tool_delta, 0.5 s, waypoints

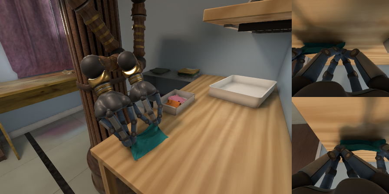R -75 323 376, 39 85 -34, 92 -37 13, 4, tips 0 -10 184, 9 0 183, -3 13 182, -9 1 183. L 25 323 488, 39 85 -35, 2 37 93, 2, tips 0 10 180, 12 2 180, -2 -11 180, -11 -1 180. Base. Camera 1178, -1 40 92, 100 4 0

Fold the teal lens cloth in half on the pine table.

R517483498497496499496t500523489i473499485m503474484r528499485 L516515498503497501498t500484490i479498487m501521487r521501487 B500500500
